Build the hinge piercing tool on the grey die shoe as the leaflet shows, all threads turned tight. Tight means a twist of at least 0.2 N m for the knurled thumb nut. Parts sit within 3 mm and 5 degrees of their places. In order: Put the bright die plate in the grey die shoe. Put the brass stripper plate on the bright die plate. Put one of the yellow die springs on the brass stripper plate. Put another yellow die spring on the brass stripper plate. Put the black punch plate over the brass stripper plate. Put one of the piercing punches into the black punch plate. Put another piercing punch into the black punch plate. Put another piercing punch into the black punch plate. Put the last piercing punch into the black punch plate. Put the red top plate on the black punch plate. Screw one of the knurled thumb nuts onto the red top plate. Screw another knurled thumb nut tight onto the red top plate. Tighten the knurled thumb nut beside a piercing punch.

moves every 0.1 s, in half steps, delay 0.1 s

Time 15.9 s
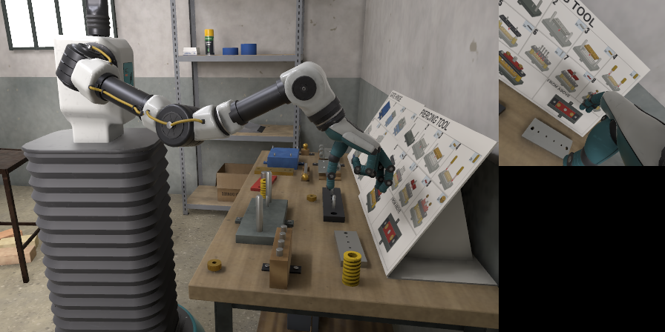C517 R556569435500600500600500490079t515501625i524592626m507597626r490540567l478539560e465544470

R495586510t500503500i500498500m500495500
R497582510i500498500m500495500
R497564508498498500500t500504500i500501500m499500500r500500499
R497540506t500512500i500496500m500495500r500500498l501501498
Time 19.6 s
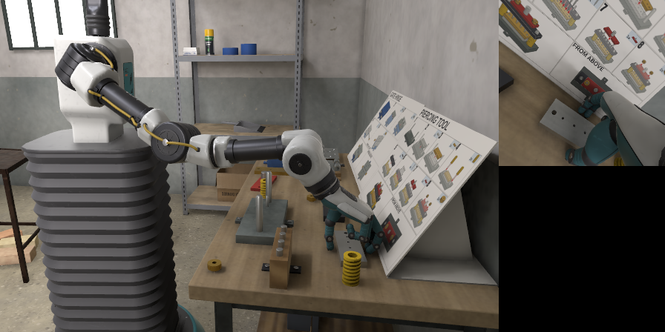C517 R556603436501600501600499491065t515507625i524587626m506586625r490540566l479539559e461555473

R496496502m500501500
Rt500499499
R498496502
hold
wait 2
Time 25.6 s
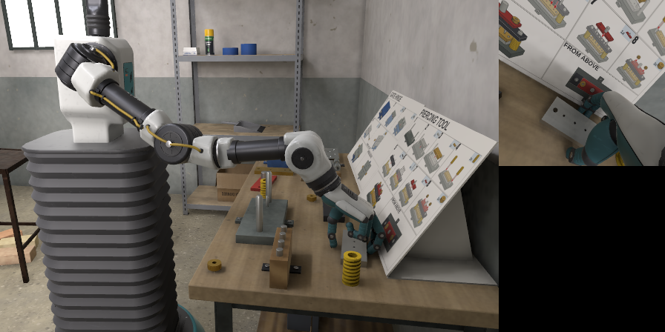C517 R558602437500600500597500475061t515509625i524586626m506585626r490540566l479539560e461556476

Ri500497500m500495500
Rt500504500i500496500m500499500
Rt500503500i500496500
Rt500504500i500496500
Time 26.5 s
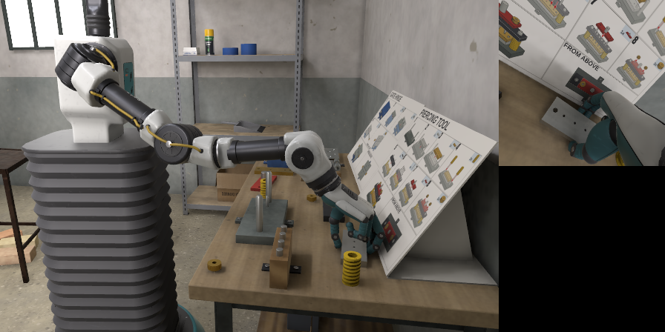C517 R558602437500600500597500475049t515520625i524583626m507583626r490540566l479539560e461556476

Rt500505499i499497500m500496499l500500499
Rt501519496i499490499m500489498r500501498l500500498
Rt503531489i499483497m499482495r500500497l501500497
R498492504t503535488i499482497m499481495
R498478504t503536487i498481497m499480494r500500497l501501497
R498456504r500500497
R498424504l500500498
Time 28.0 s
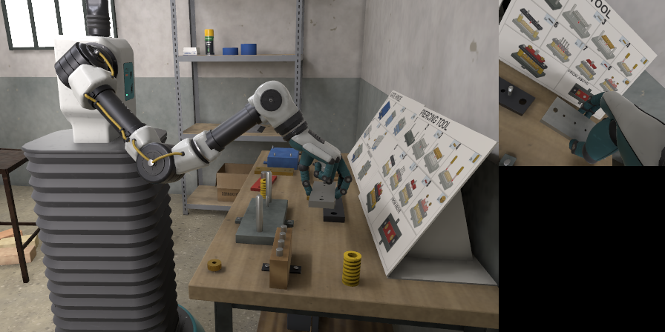C517 R540576450501600499598499478044t515522624i523581625m506581625r490541557l479541552e449568473

R404478570502494500500r500501499l500501499
R404490570502494500500
R408506566502494502500
R431536550502494502500
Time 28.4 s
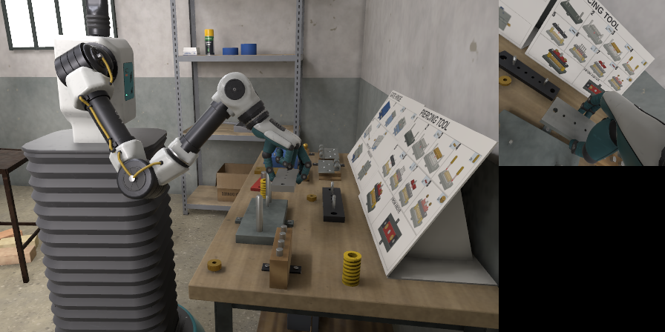C517 R520573464501600499598498482044t515522624i523581625m506581625r490542556l478542551e437578473

R459560533
R483564515500498502500
R493546505
R498520502
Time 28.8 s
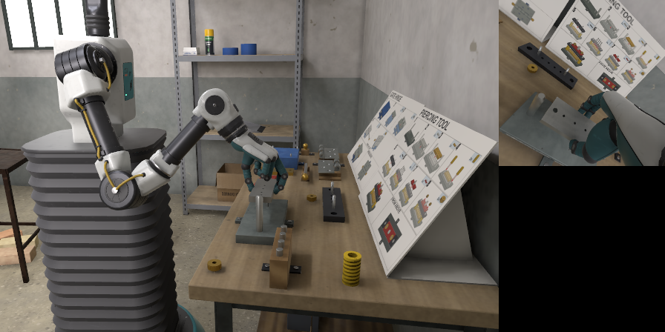C517 R510583471500600500599500485044t515522625i523581625m506581625r490542556l478542551e425586477

R498502504
hold
hold
hold
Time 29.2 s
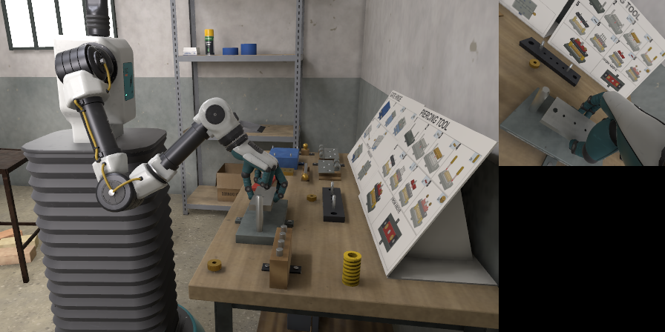C517 R510587471500600500599500485044t515522625i523581625m506581625r490542556l478542551e423587478

hold
hold
R500492502
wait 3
R498494504
R500498504502498500500
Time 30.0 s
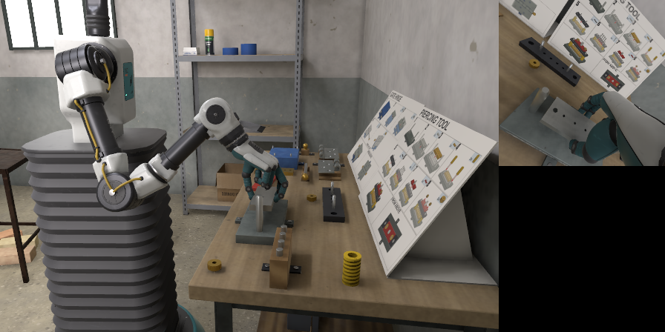C517 R511587471500600500599500485044t515522625i523581625m506581625r490542556l478542551e423587478

R502502504
R500502502
R498500502
R498500502
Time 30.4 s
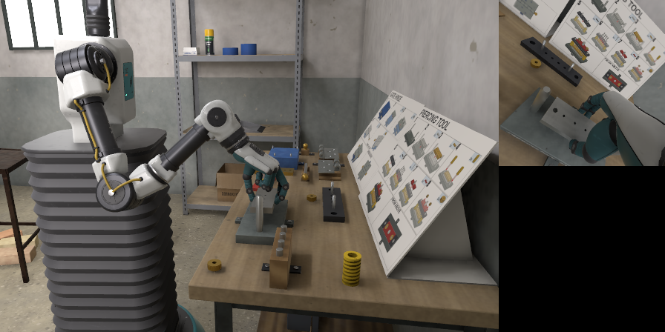C517 R511589471500600501599500486044t515522625i523581625m506581625r490542556l478542551e423587478

R498500502
R498502504t502536486i499482497m500481495r500501500
R498504504
R500506502
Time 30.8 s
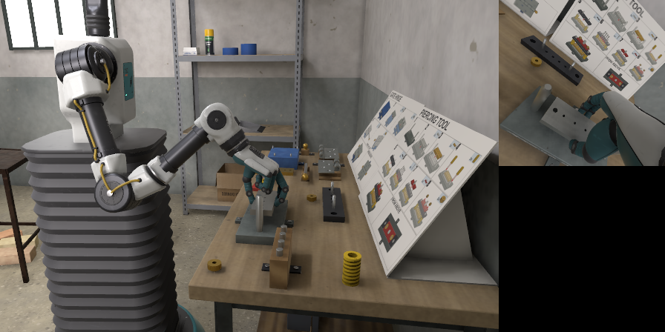C517 R511590471500600501599500486044t515522624i523581625m506580625r490542556l478542551e422587478

R500506502
R500504502
R500502504500500498500
R500502502
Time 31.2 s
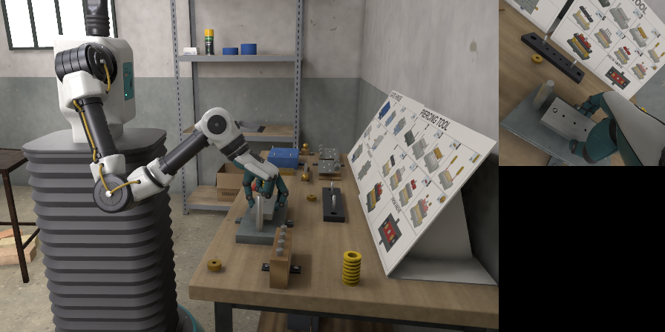C517 R511593471500600501599501486044t515522624i524581625m507580625r490543556l478542551e421588478

R498504502
R498504502
R500506502
R500504504
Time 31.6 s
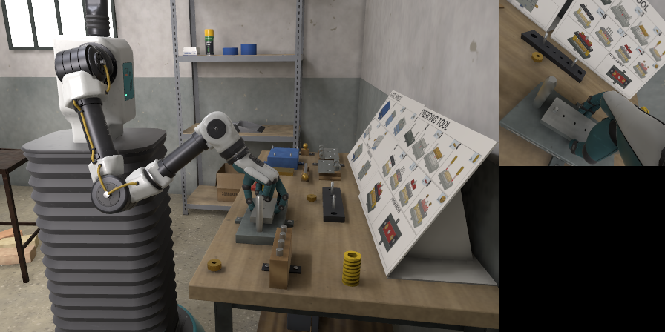C517 R511595471500600501599500485044t515522624i524580625m507580625r490543556l478542551e419588479

R500504504
R500502502
hold
hold
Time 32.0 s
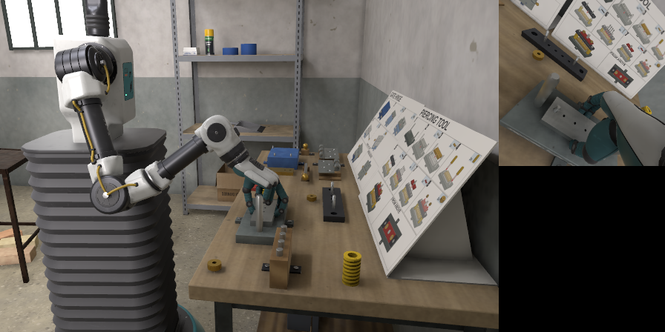C517 R511597471500600501599500485044t515521624i524580625m507580625r490543556l478542551e418589479

Rt501530491i499486498m499485497
R500500502t500512498i500495500m500494499
Rt500499500i500501500m500501500
R498500502t500497500i500503500m500503500
R498498502t500496500i500505500m500505500
R498494502t500484500i500512500m500512500r500500503l500500502
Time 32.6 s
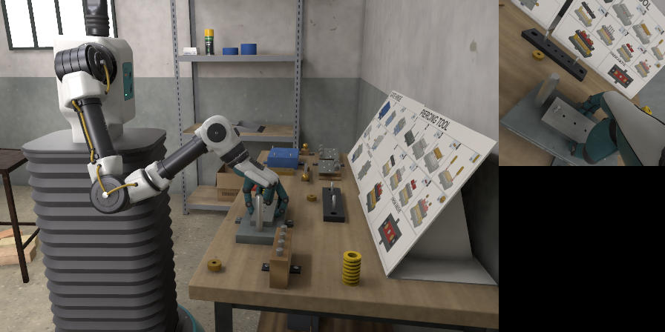C517 R511597471501600501599500485047t515519625i524581626m506581625r490543556l478542551e418589479

R498482502t500483499i500508500m500513500r500500504l501498505
R498464502t500490500i500501500m500508500r500496505l501497505
R500438502t500499500i500496500m500497500r500498505l501498505
R500418502m500493500r500500503l500500503
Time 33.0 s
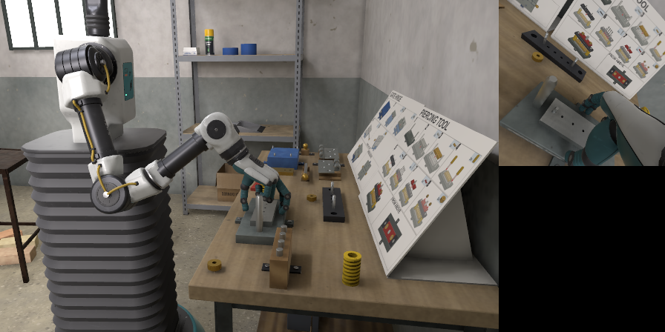C517 R511594471500600501599500486074t515504624i524591626m506595625r490542560l479540555e420588478

R500410502t500502500r500501503l500500502
R498412502r500500502l500500502
R498430504
R498450502r500499501
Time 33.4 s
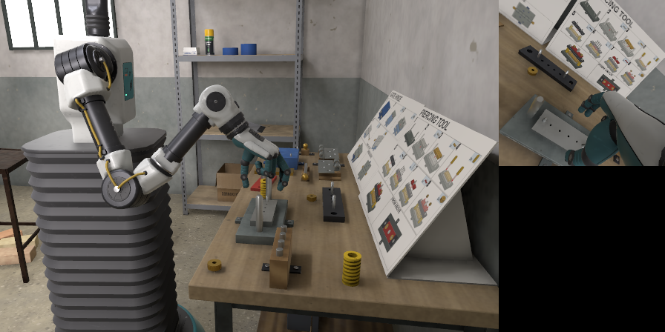C517 R511578471501600501599500486067t515506625i524588626m506588625r490541564l479539559e429584475

R498476502r500499501
R498488502
hold
hold
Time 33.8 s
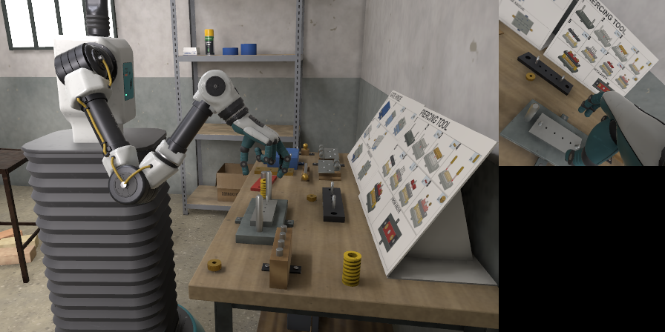C517 R511572471500600501599500486067t515506624i524588626m506588625r490540566l479540560e432581474

B500501500
B499506498
B497513496
B495520493
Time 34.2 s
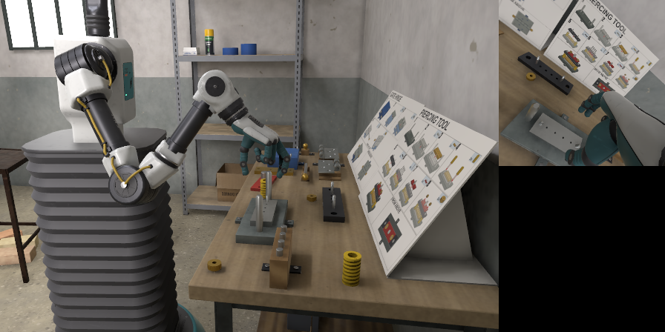C517 R511572471500600501599500485067t515506624i524588626m506588625r490540566l479540560e432581475

B493526491
B492532489
B491538488
B490544486
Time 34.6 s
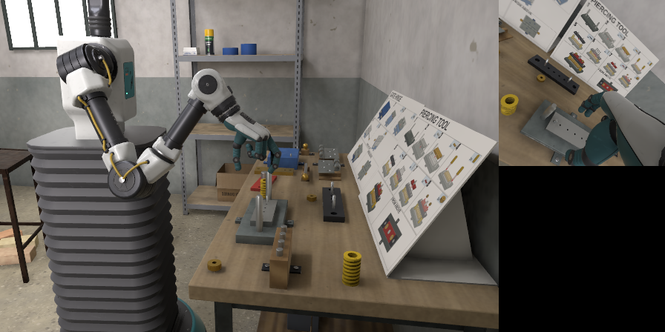C517 R506572479500600501599500483067t515506624i524588626m506588625r490540566l479540560e428581485

B489549484
B488553482
B487557481
B486559481
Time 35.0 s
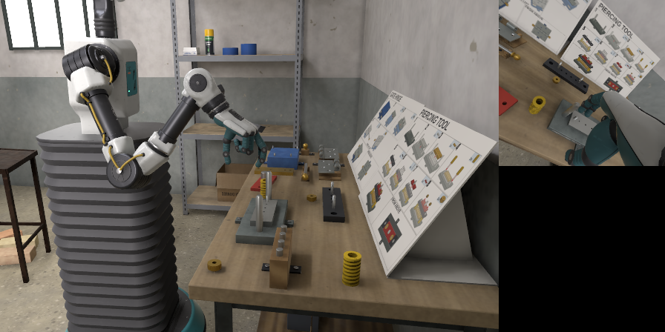C517 R498572496500600501598500478067t515506624i524588626m506588625r490540566l479540560e421581503

B486563479
B486564479
B485565478
B485566478
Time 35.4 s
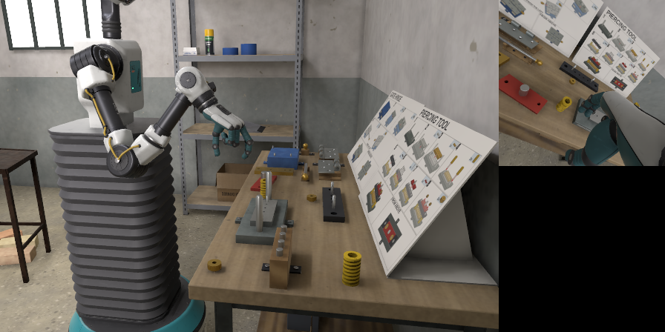C517 R489572516500600501596500472067t515506624i524588626m506588625r490540566l479540560e413581527

B485566478
B485565479
B485563479
B487560480
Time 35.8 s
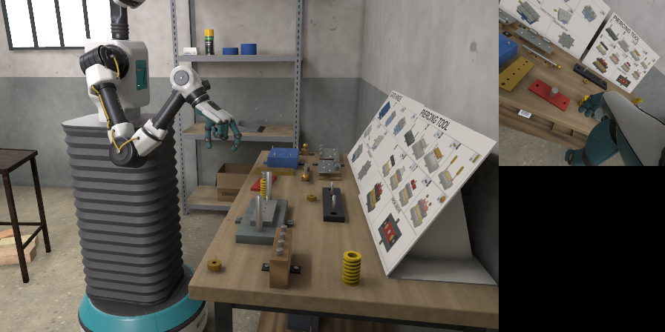C517 R481572537501600501594500466067t515506624i524588626m506588625r490540566l479540560e405581553

B487557481
B488553483
B489548484
B490544486
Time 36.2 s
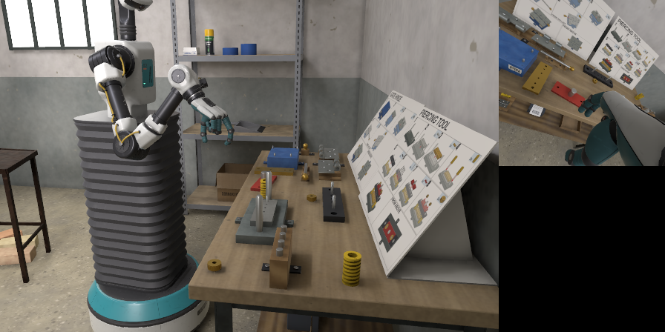C517 R475572556501600501592500461067t515506624i524588626m506588625r490540566l479540560e400581576

B491538487
B492533489
B493526491
B495519494
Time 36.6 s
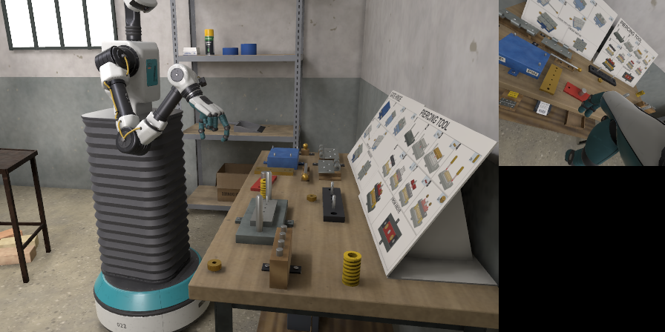C517 R472572568501600501591500458067t515506624i524588626m506588625r490540566l479540560e397581592

B497513496
hold
hold
hold
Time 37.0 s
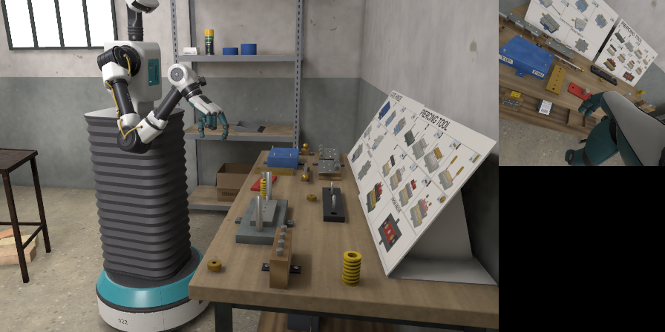C517 R471572572501600501590500457067t515506624i524588626m506588625r490540566l479540560e397581598

hold
hold
hold
hold
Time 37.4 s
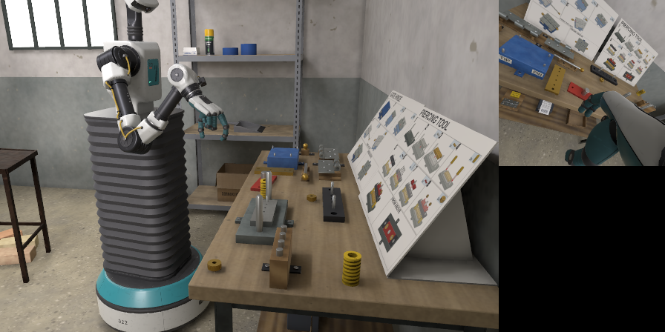C517 R471572571501600501590500457067t515506624i524588626m506588625r490540566l479540560e397581598

hold
hold
R506496503500506500500t500502500m500499500
R514498505500512500500t500506500i500498500m500497500r500500499l500500499
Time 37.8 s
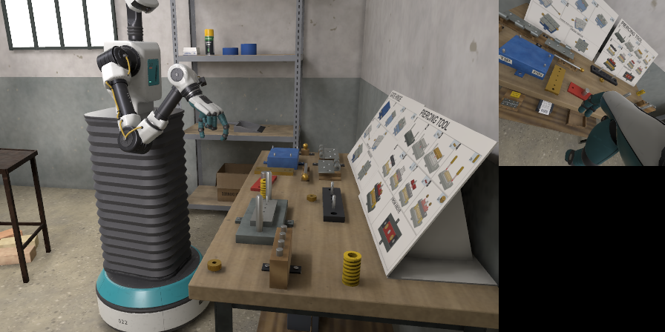C517 R471572571501600501590500457067t515506624i524588626m506588625r490540566l479540560e397581598

R523500508500520500500t500502500i500499500m500499500r499500500l500499500
R529502509500526500500t500499500
R535504509500532500500t500497500m500501500r500500501
R538506507498536500500
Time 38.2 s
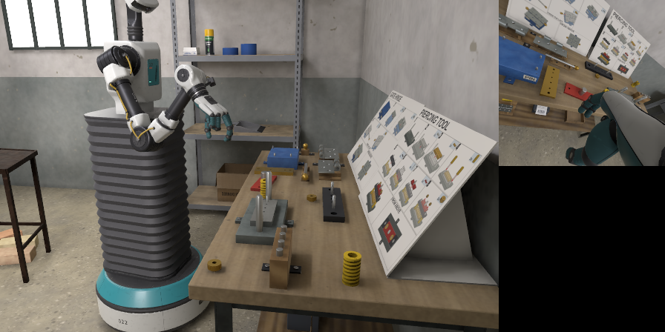C517 R476572572501600501583500444063t515508625i524586626m506586625r490540566l478539560e406582607

R539508507498536502500
R539508507498536502500
R539506507498536500500
R539506507498538500500
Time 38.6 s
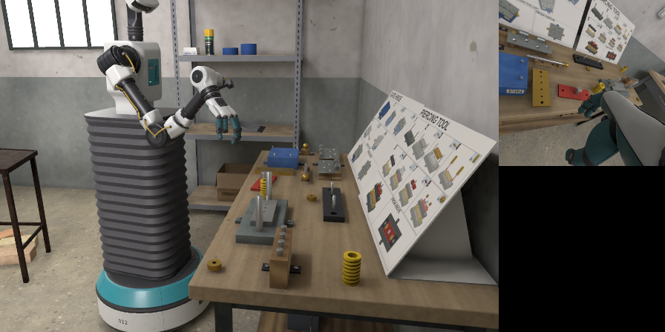C517 R484575573500600501566501425065t515507625i524587626m506587625r490540566l478539560e417580619

R537506509500538500500
R539506509500536500500
R539506507498536500500
R539506507498536500500
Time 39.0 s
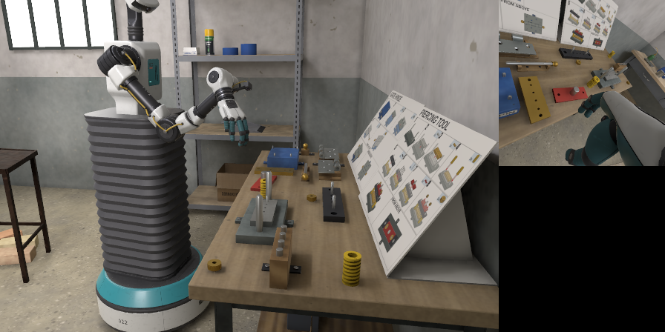C517 R492576574500600501546501411065t515507624i524587626m506587625r490540566l478539560e425576627

R538508507498536500500
R538510507500536500500
R538512507500536500500
R536512507500538500500
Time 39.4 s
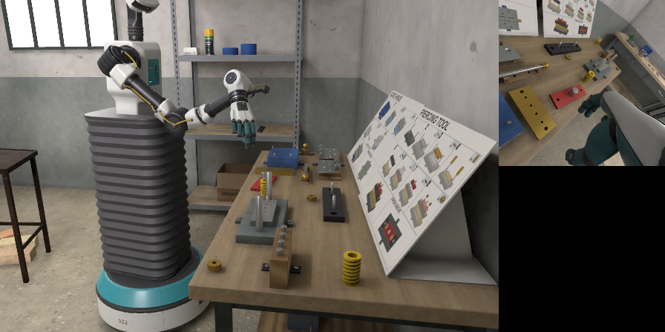C517 R501579576500600500519500402065t515507625i524587626m506587625r490540566l478539560e432570630

R534516507500538500500
R531520509500536500500
R523524508498532500500
R516526505498526500500
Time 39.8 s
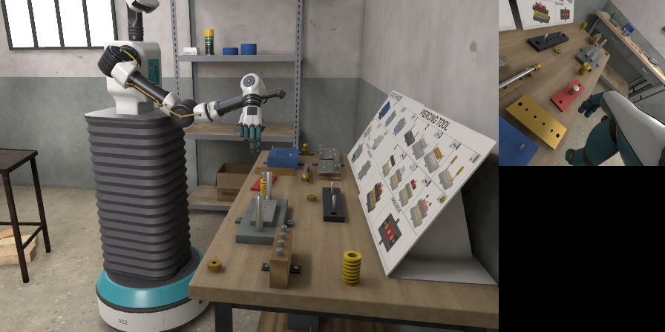C517 R508584577500600500493500400065t515507624i524587626m506587625r490540566l478539560e438562630

R508530503500516498500
R502530502
R498520502
hold
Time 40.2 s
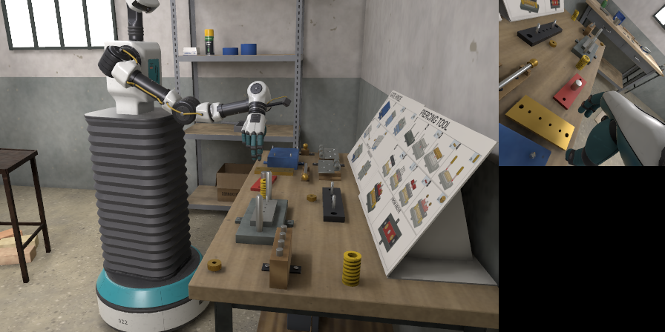C517 R510590577500600500483500401065t515507624i524587626m506587625r490540566l478539560e440559630

hold
R502510504498500502500t500504500i500497500m500496500
R501528506t500509500r500500499l501501499
R501542506t500503500i500497500m500497500r500501500l501500500
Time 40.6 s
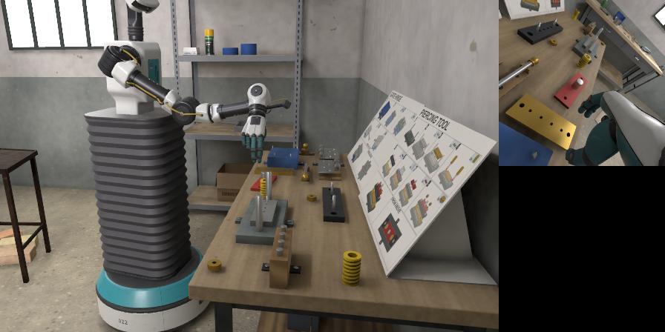C517 R510592577500600500483500401061t515509625i524585626m506585625r490540566l478539560e440559630

R502544504t500511499i500495500m500494499r500501499l500500499
R500536502t500498500i500499500m500500499r500500501l500500501
R498524502t500497500m500501500
R498512502
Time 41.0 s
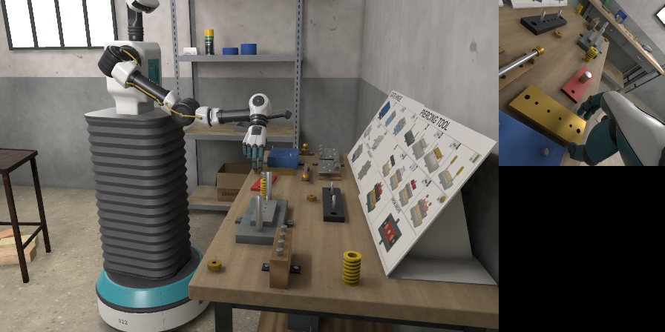C517 R510600577499600499483499401050t515516624i524581626m506580625r490541566l479539559e439560630

hold
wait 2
Rt500505500i500495500m500495500
hold
Rt500505500i500495500m500495500
